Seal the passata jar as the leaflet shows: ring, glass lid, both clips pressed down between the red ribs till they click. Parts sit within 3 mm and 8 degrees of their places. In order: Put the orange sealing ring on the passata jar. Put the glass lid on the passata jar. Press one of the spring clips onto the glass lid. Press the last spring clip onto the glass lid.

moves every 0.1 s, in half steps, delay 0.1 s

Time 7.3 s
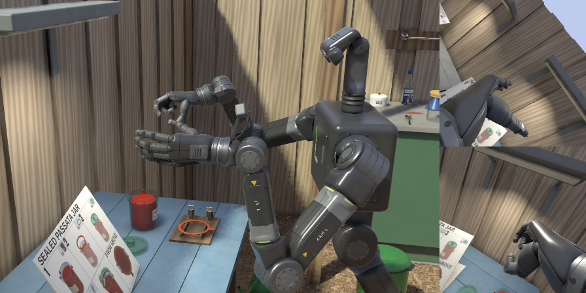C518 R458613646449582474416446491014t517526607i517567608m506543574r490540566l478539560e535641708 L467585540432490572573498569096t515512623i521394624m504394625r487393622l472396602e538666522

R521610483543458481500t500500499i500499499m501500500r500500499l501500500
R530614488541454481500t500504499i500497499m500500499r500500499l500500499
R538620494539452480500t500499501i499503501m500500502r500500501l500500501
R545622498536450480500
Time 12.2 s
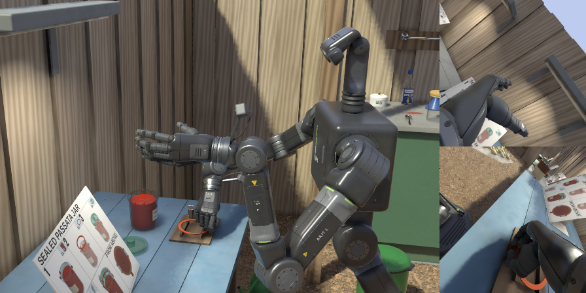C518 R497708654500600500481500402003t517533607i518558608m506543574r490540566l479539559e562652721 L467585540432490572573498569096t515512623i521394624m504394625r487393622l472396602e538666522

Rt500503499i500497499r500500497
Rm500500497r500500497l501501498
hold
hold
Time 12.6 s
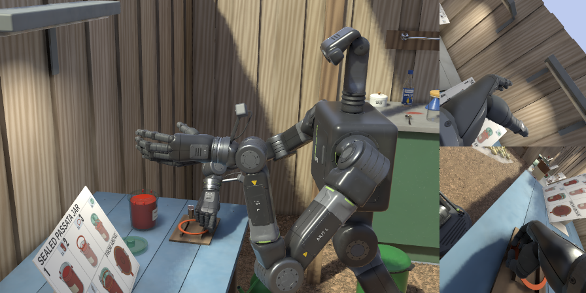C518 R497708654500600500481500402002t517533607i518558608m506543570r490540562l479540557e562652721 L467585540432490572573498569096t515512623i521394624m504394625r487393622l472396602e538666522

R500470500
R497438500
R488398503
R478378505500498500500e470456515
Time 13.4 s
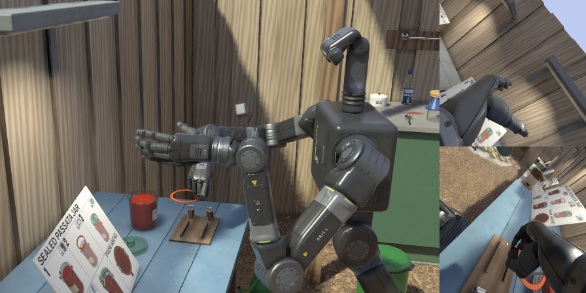C518 R487674657500600500483500401002t517533607i518558608m506543570r490541562l479540556e551641722 L467585540431490572573498569096t515512623i521394624m504394625r487393622l472396602e538666522

R381468538500496500500
R375498539500496500500
R386518537501496498500
R400524533
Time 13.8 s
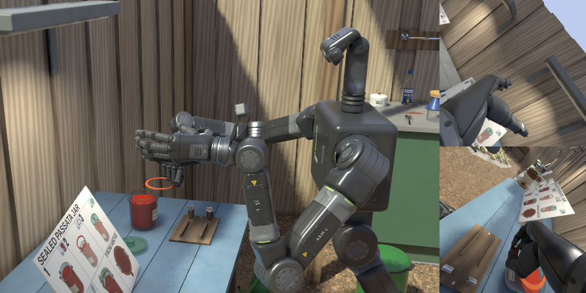C518 R466671663501600499486499401002t517533607i518558608m506543570r490541562l479540556e539639713 L467585540431490572573498569096t515512623i521394624m504394625r487393622l472396602e538666522

R427522524502498501500
R452516516
R477508510
hold
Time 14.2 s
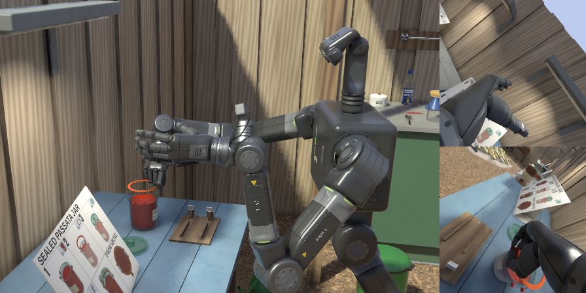C518 R452675667501600499487499401002t517533607i518558608m506543570r490541562l479540556e527636703 L467585540432490572573498569096t515512623i521394624m504394625r487393622l472396602e538666522

hold
hold
R503498500502500501500
hold
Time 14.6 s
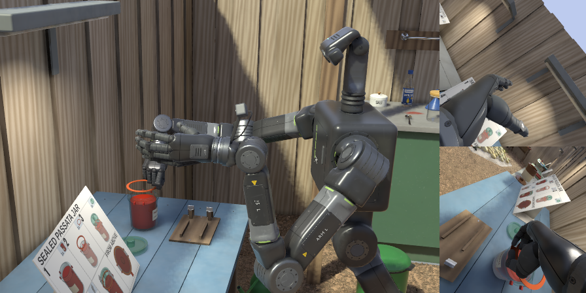C518 R451675668500600500487500401002t517533607i518558608m506543570r490541562l479540556e526635702 L467585540432490572573498569096t515512623i521394624m504394625r487393622l472396602e538666522

hold
R504514498500502500500
R507528495499506502500
R508534496
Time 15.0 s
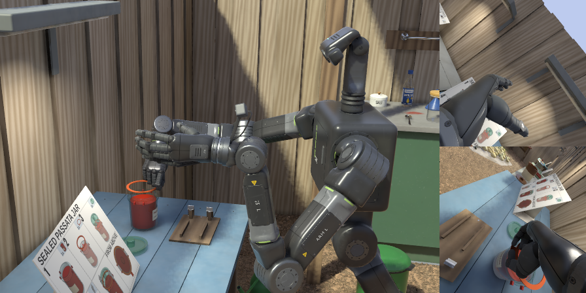C518 R452677668500600500486500401002t517533607i518558608m506543570r490541562l479540556e527636702 L467585540432490572573498569096t515512623i521394624m504394625r487393622l472396602e538666522

R506528499
R503520500500502500500
R501516498
R501510498
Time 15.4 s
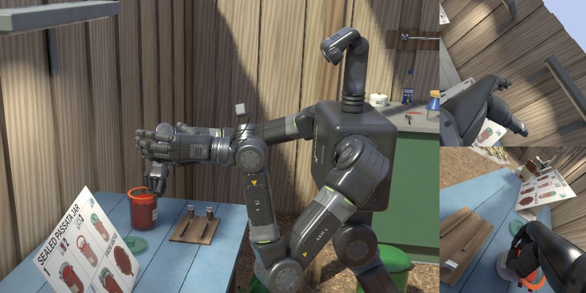C518 R452683667500600500484500401002t517533607i518558608m506543570r490541562l479540556e528639702 L467585540432490572573498569096t515512623i521394624m504394625r487393622l472396602e538666522

R503508500
R502502501t501501499i501496498l500500499
R502500501
R501498498
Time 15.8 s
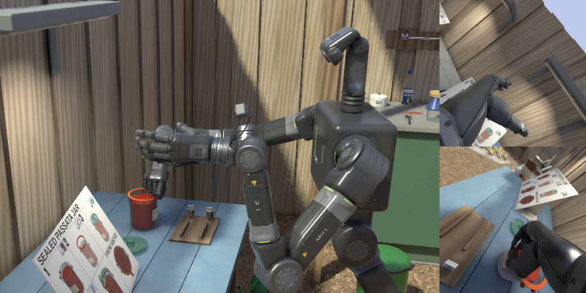C518 R452684668500600500484500401002t518533607i518558608m506543570r490541562l479540556e528640702 L467585540432490572573498569096t515512623i521394624m504394625r487393622l472396602e538666522

R501498496
R500498497
R499498502
hold
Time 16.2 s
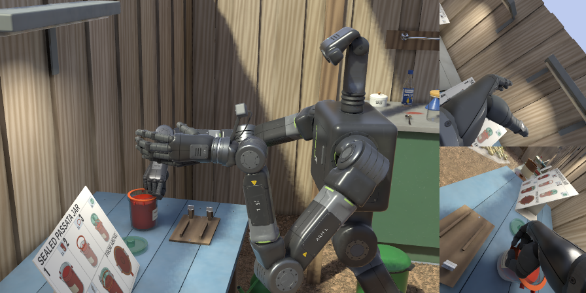C518 R452684667500600500484500401002t518533607i519558608m506543570r490540562l479540556e528640701 L467585540432490572573498569096t515512623i521394624m504394625r487393622l472396602e538666522

R500496500
hold
hold
R503498500
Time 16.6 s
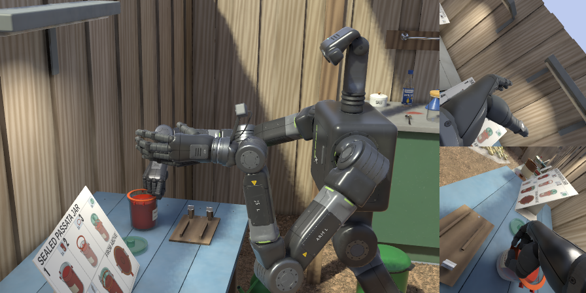C518 R451684667500600500484500401002t518533607i519558608m506543570r490540562l479540556e528639701 L467585540432490572573498569096t515512623i521394624m504394625r487393622l472396602e538666522

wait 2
Rt500501500i500498499
Rt499500500i500499500
Rt500499500i500501500
Rt500498500i500502500
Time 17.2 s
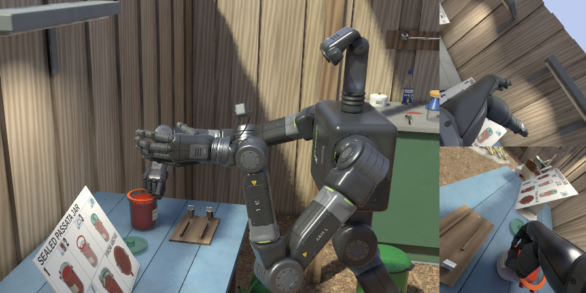C518 R452684668500600500484500401003t518533607i519558609m506543570r490540562l479540556e528640701 L467585540432490572573498569096t515512623i521394624m504394625r487393622l472396602e538666522

Rt501497500i500503500
Rt500494500i499507499m500500501r500500501l500500501
Ri499508499m500500503r500500502l500500502
Rt499498500m500500504
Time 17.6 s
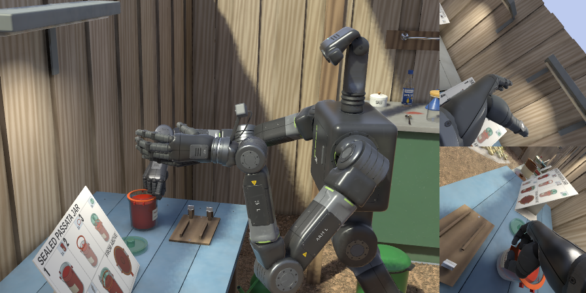C518 R452684668500600500484500401008t518529607i518561608m506543570r490540562l479540556e528640701 L467585540432490572573498569096t515512623i521394624m504394625r487393622l472396602e538666522

Rr500500502l500500502
Rr500500502
R503486500r500500502
R503464500i500499500m500500501l500499501
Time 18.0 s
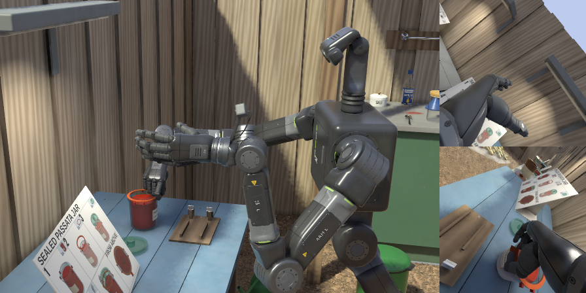C518 R452684668500600500484500401013t517527607i518567607m506543574r490540565l478540558e528639701 L467585540432490572573498569096t515512623i521394624m504394625r487393622l472396602e538666522

R503448500
R501444498l501499501e494474508
R501456498
hold
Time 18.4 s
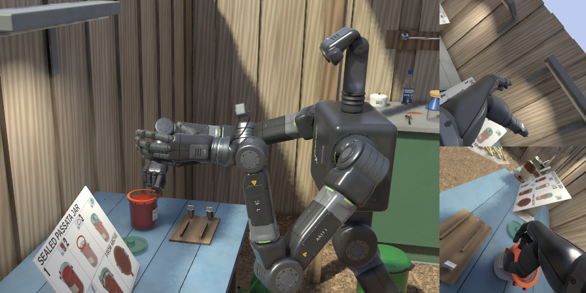C518 R452677667500600500484500401012t517527607i518566607m506543574r490540566l478539559e527637702 L467585540432490572573498569096t515512623i521394624m504394625r487393622l472396602e538666522

hold
hold
hold
Rt501497504i499504506
Rt500487513i497516515
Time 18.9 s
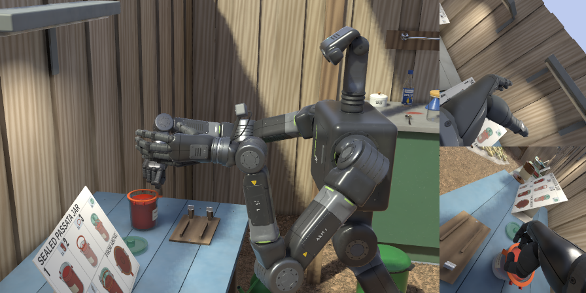C518 R452674668500600500484500401012t517527607i518566608m506543574r490540566l479539560e527635703 L467585540432490572573498569096t515512623i521394624m504394625r487393622l472396602e539666522

Rt501476517i497530516
Rt500468512i499533509
Rt498474504
Ri501509499
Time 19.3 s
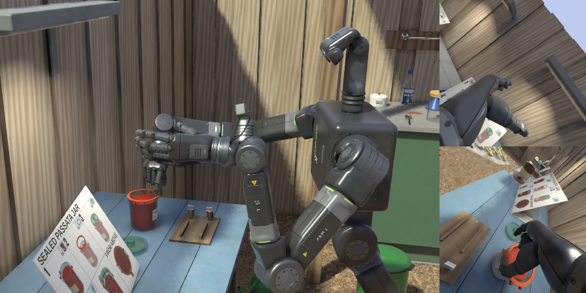C518 R452674668500600500484500401063t518495624i515604624m506543574r490540566l479539560e527635703 L467585540432490572573498569096t515512623i521394624m504394625r487393622l472396602e539666522

Rt497493499
Rt499497499
hold
R503494500t500507501i500498501
R501486496496508499500t500513501i500492501
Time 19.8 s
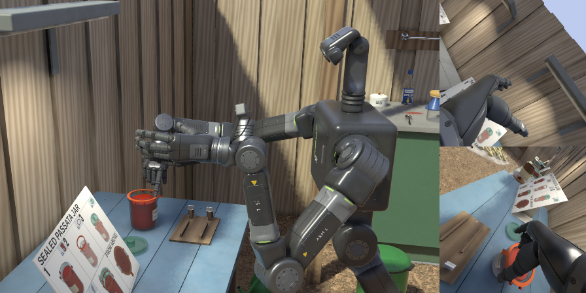C518 R452674667500600500484500401071t515488623i515605624m506543574r490540566l479539560e527635703 L467585540432490572573498569096t515512623i521394624m504394625r487393622l472396602e539666522

R500476490491520498500t500517501i500489501
R498480483485538496500t500514500i500488500
R497490478481550495500t500513500i500487500
R497498478477556494500t500514500i500487500
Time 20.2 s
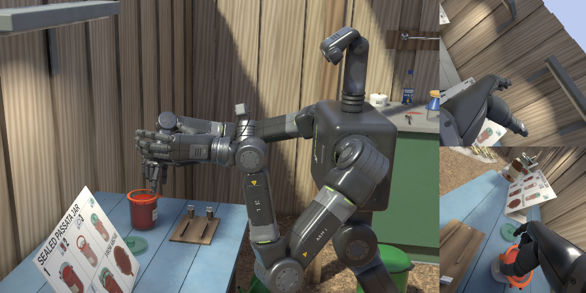C518 R451671665501600493467494406046t515506624i515592625m506543574r490540566l479539560e529636705 L467585540432490572573498569096t515512623i521394624m504394625r487393622l472396602e539666522

R497498475477558494500t500508500i500486500
R497498475475560493500t500505500i500489500
R497498472475560493500t500502500i500495500
R498500473474560495500i500497500e540522524
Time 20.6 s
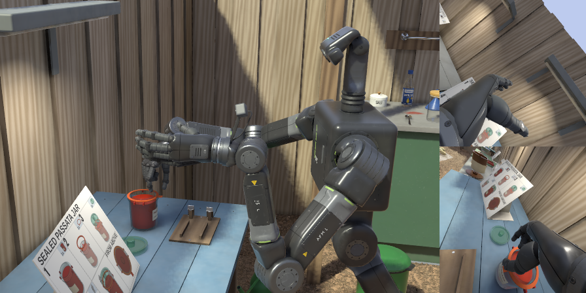C518 R450671660500597477433483428028t515517624i515576625m506543574r490540566l479539560e536642709 L467585540432490572573498569096t515512623i521394624m504394625r487393622l472396602e539666522

R500500472475560496500t500502500e538520520
R500500472477560494500t500505499i500493499m500500499r500500499l500500499
R500498472477560494500t500501500i500499500m500501500r500499500l500501500
R498500473475560493500t500507499i500494499m500500499r500500499l500500499
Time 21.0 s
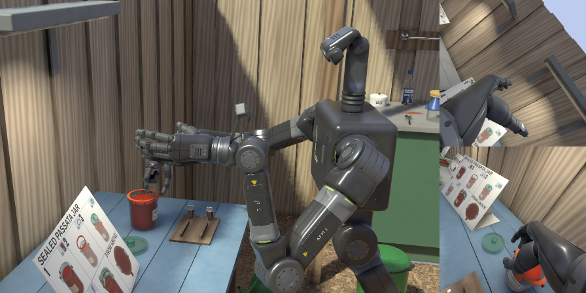C518 R449671654492592463410477464022t515520624i515572625m506543574r490540566l479539559e544647713 L467585540432490572573498569096t515512623i521394624m504394625r487393622l472396602e538666522

R500500472474560495500t500499501i500503501m500500501r500500501l500500501
R499502469474560495500
R499504469475560496500
R500508472477560494500
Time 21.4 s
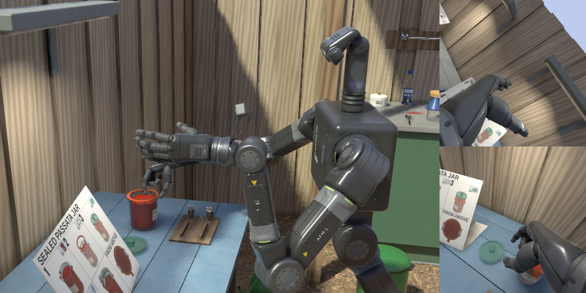C518 R448671648478586454402479506023t515520625i515574626m506543575r490540566l479539560e547654710 L467585540432490572573498569096t515512623i521394624m504394625r487393622l472396602e539666522

R500508472475562496500
R500512472477562497500
R501516470477562497500
R499522469478562498500
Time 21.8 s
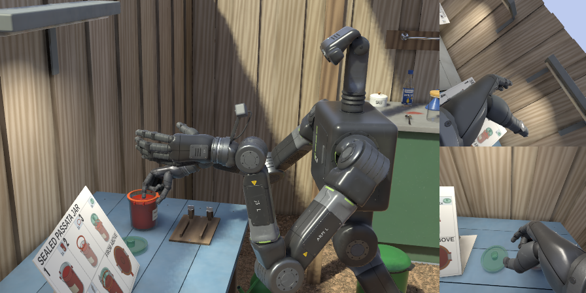C518 R447674642459578453415487552024t515520625i515574626m506543575r490540566l479539560e549669693 L467585540432490572573498569096t515512623i521394624m504394625r487393622l472396602e539666523

R499528469477562500500
R502538468479562501500e504540398
R502548468480560502500e496522421
R501560473485556506500e490508449
